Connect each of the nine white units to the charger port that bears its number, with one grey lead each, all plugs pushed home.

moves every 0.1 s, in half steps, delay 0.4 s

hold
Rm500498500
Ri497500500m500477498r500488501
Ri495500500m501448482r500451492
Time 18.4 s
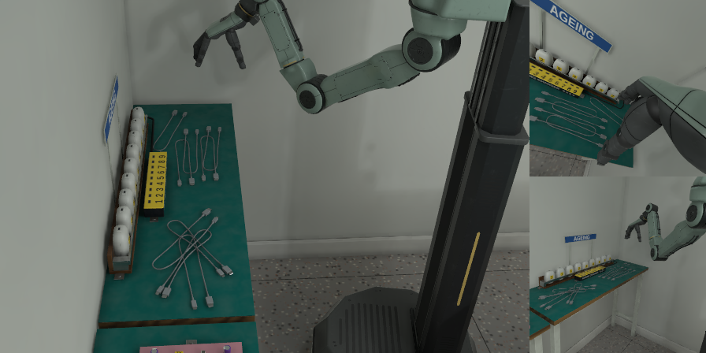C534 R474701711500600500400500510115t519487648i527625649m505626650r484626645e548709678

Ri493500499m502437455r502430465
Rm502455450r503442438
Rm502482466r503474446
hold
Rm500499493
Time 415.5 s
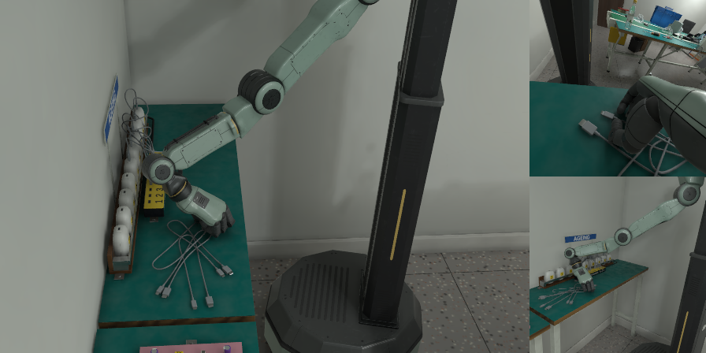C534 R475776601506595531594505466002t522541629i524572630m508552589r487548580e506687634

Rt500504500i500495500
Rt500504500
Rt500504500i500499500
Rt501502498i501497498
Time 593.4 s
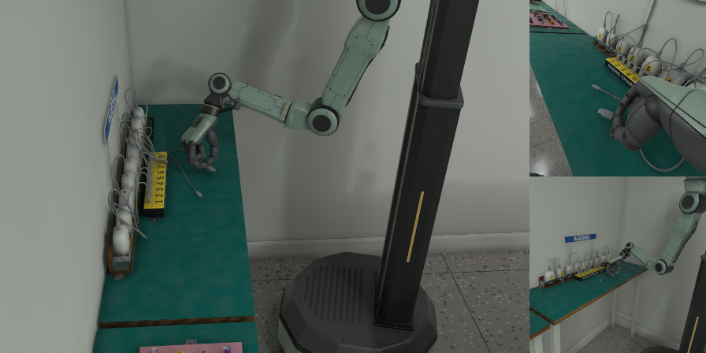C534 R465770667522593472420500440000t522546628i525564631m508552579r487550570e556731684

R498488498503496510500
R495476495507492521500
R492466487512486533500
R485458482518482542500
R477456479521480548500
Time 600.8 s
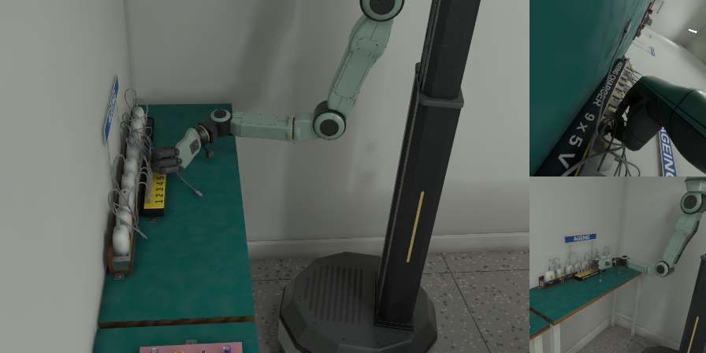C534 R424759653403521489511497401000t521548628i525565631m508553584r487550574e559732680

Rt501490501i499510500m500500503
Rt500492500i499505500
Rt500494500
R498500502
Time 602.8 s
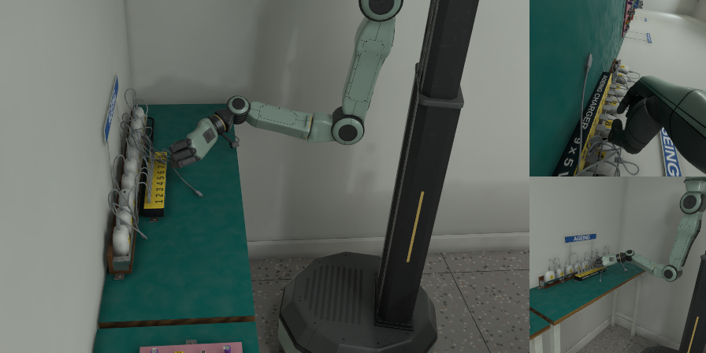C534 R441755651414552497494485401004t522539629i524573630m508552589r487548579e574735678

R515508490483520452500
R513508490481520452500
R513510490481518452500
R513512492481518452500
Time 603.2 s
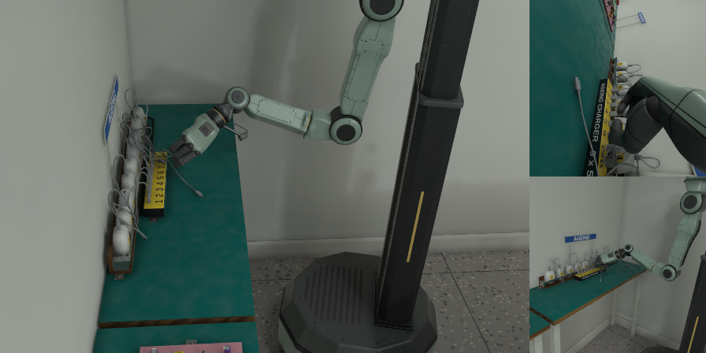C534 R446757650437577500474478406004t522539629i524573630m508552589r487548579e570734677

R511514492483520452500
R509516493483520452500
R509518491484518454500
R509522493482518454500
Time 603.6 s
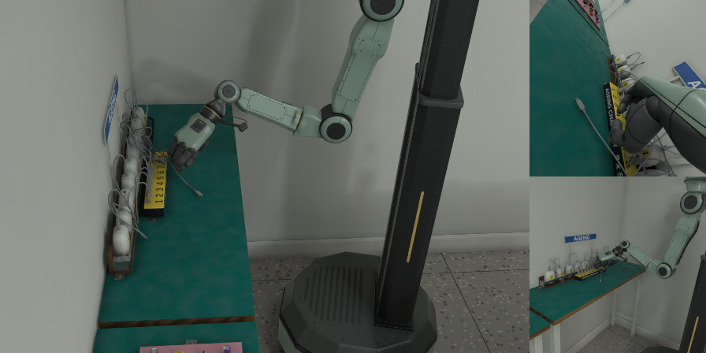C534 R450760647469595495453479414004t522539629i524573630m508552589r487548579e561733677

R509524493482518454500
R507524493487516461500
R503518495493510475500
R502510498494506487500
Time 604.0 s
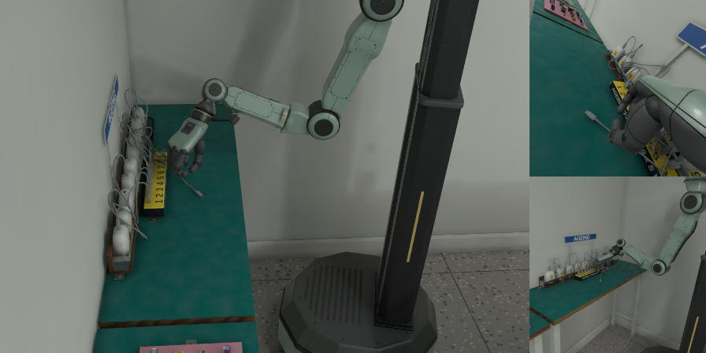C534 R454764645503599484435490425004t522539629i524573630m508552589r487548579e552730678

R502506498497504492500
hold
hold
hold
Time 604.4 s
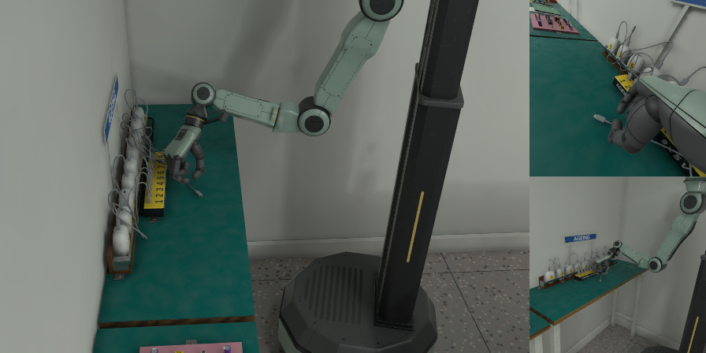C534 R456768644523594474427500432004t522539629i524573630m508552589r487548579e547728678

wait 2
R503510495
R507520491498502498500
R509528491
R507530493
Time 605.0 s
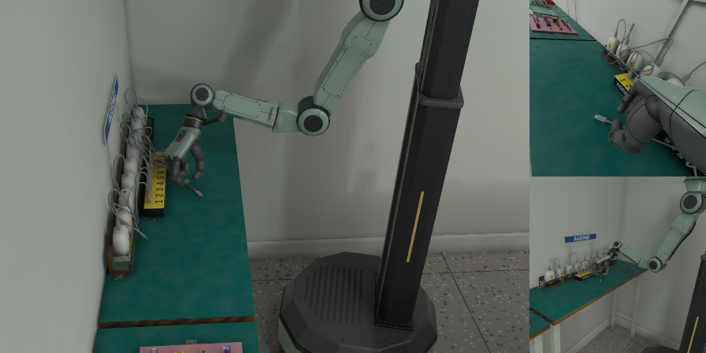C534 R456769643524594474427500432004t522539629i524573630m508552589r487548579e547728678

R505524495
R503514495
R502506498
R500502500
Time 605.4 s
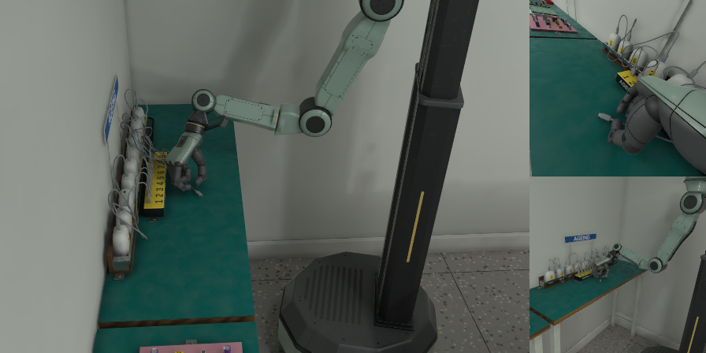C534 R458774642524593473426500433004t522539629i524573630m508552589r487548579e549729678

hold
Rt500502500i500497500
Rt500503500i501495500
Rt500503500
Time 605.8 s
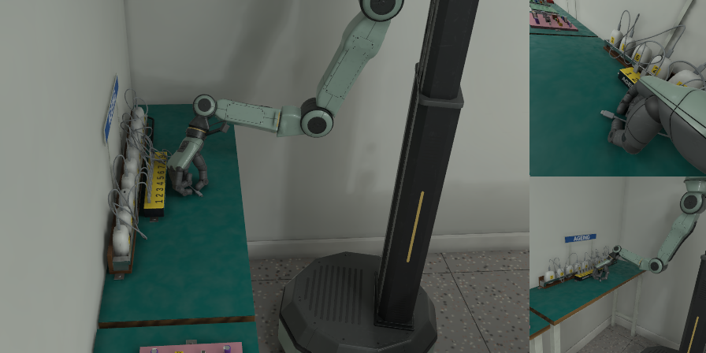C534 R458776641524593473426500433004t522539628i524573630m508552589r487548579e549729678

Rt500503500i501495500
Rt500503500i500495500
Rt500503500i500495500
Rt500504500i500496500
Rt500504500
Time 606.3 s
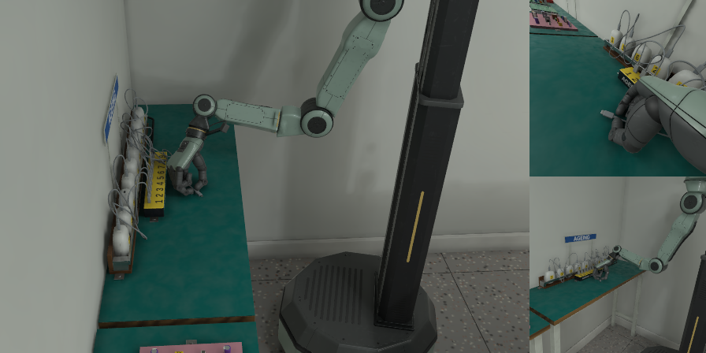C534 R458776641524593473426500433000t522542628i525568630m508552589r487548579e549729678

Rt500501499i500498499
Rt500503498i501495497m500500498r500500498
R500498500m500500497r500500497
R500494500m500500496r500500497
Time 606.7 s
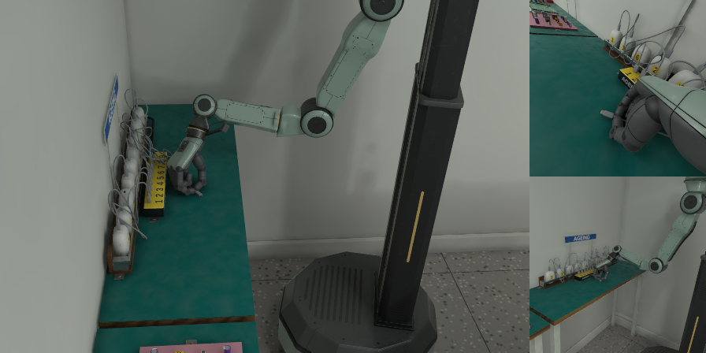C534 R458776641524593473426500433000t522545629i525564631m508552589r487548579e549729678

R498488502i501496498m500500497r500501497
R495480507m500500497r500501497
R493478507m500500496r500500497
R493478507r500500497
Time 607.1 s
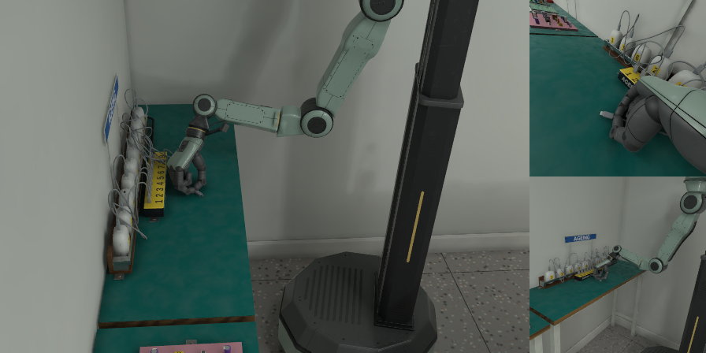C534 R458775641524593473426500433000t522545628i525563631m508552585r487548576e549729678

R495482505m500500497r500501497
R496488503m500501497
hold
hold
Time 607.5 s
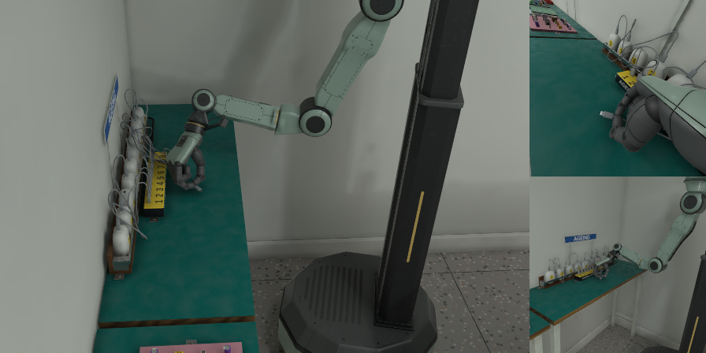C534 R456771643524593473426500433000t522545629i525563631m508553581r487549572e548728678

R500500500
Rr500501499
hold
R500488500503500504500
R497466496505498509500
R490440487511494519500
R478414473516490532500
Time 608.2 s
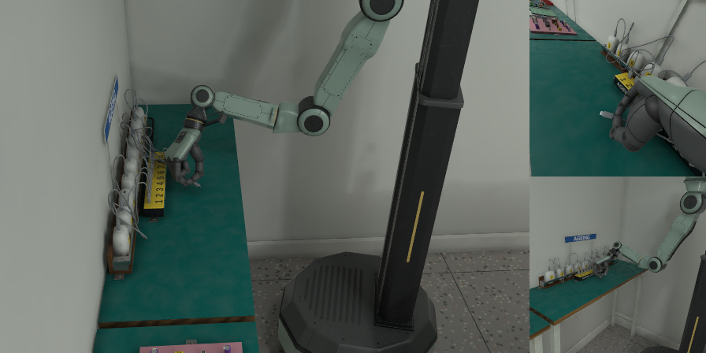C534 R456770643524593473426500433000t522545629i525563631m508554579r487551570e547728678

R467404462520486540500
R457410451522484543500m500500501r500499501
R450420446523484547500
R446430445523486547500
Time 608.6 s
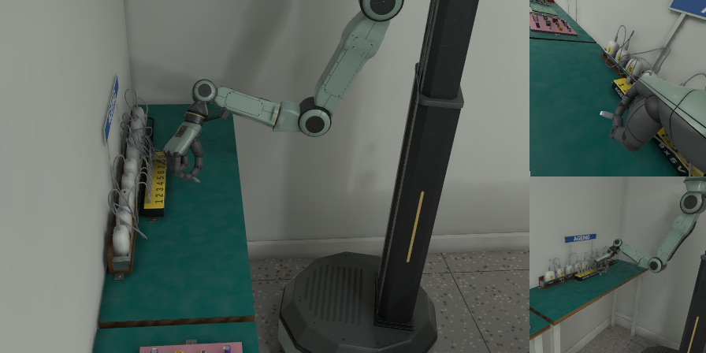C534 R454760641514597480428496431000t522545629i525563631m508554579r487551570e547728676

R446442445525486547500t500504498r500500499
R446452443525484549500t501505498i501496498m500500499
R446462443523484549500i501495498r500501499
R446472445523484547500t501506497i501494497
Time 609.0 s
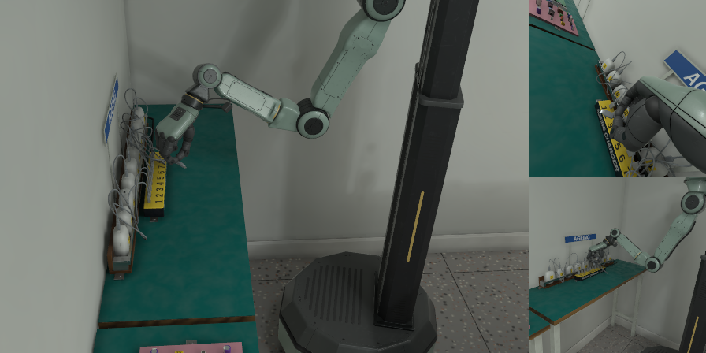C534 R442741631481598497440486421000t522545628i525563630m508553579r487550571e543726670

R446484447523484549500t501507497m500500499
R449500448523486549500t501508496i501493496
R455520454523486547500r500500499
R462542461523484547500t501509496i501492495m500500499
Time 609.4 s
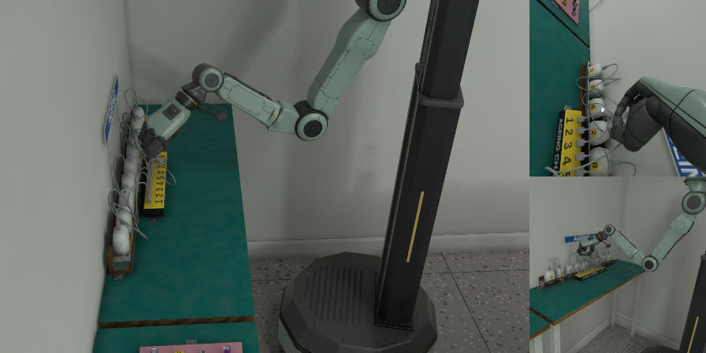C534 R429730619447584510456483412000t522545629i526562631m508553579r487551570e541725663

R472554472518486540500
R486552486511492525500
R495540497506496513500t501509495i501491494m500500499r499501499
R500526500503498508500t501508496i501492495
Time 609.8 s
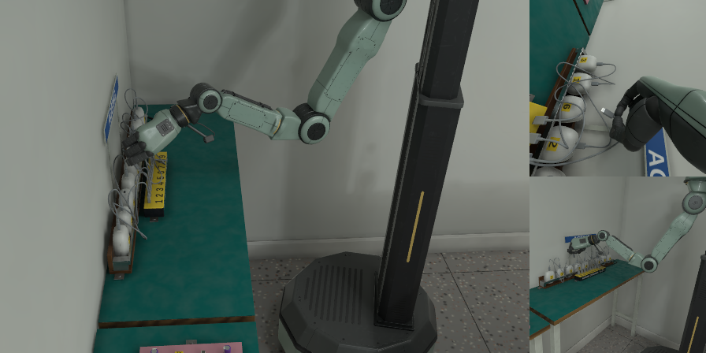C534 R415731607417553515475488404000t522546629i526562631m508554578r487551569e544725660

R500514502501498504500t501507496i501493496m500501499
R500508500t501504498i501496498r500500499
hold
R500502500500500500500
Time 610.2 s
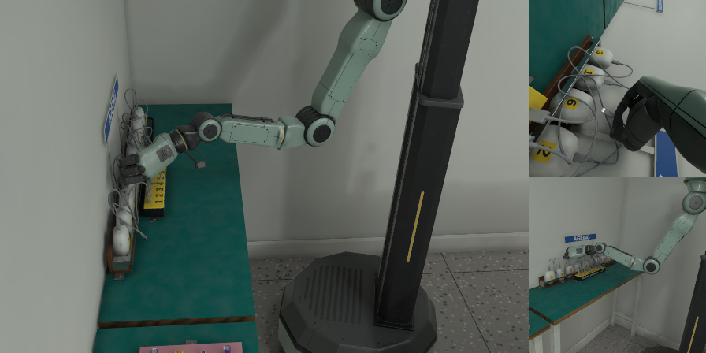C534 R413738605410541515480491403000t522546629i525562631m508554577r486552568e547727660

Rm500499501r500500501
hold
hold
R500502500503496506500
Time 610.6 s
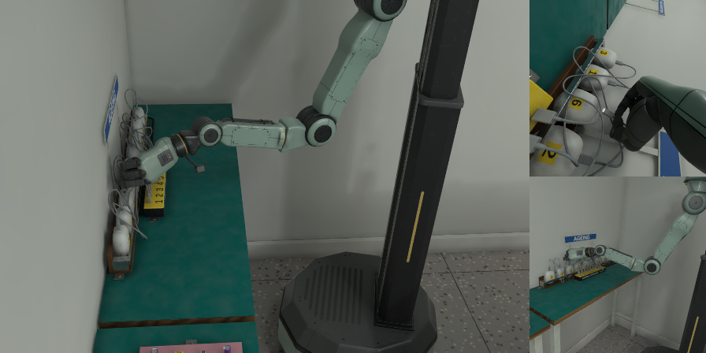C534 R413739605409540514481490402000t522546629i525562631m508554576r486552567e547727661

R502502500503492510500
R502502502504490512500
R500500502504490512500
R498500502504492512500
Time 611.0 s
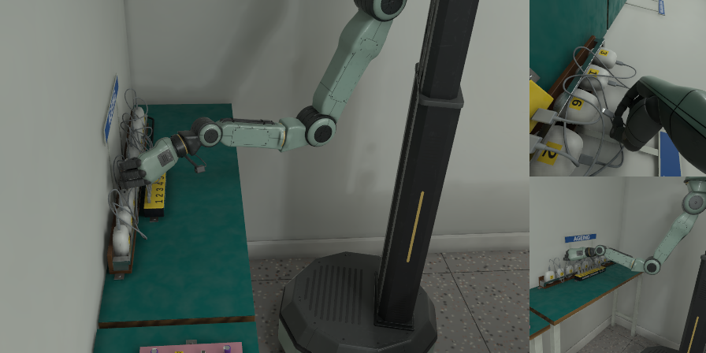C534 R413740604408538513482491402000t522546629i525562631m508553577r486552568e547727661

R498500500506492511500
R500500500506490511500
R500502500504490512500
R500502502504492512500
